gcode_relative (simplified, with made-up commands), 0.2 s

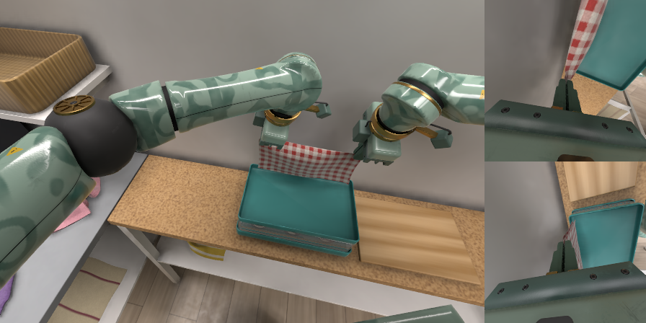R 433 -331 231, 30 -11 -95, -89 32 -32, 2. L 510 -127 232, 35 7 -93, -89 32 -31, 2. Base. Head -8 50. Camera 125 -12 622, 64 -9 -77, -15 -99 0

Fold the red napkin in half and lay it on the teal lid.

T1 G91 G1 X0.0 Y0.0 Z0.0 A0.0 B0.0 C0.0 S3.9
T2 G91 G1 X0.0 Y0.0 Z0.0 A0.0 B0.0 C0.0 S3.4
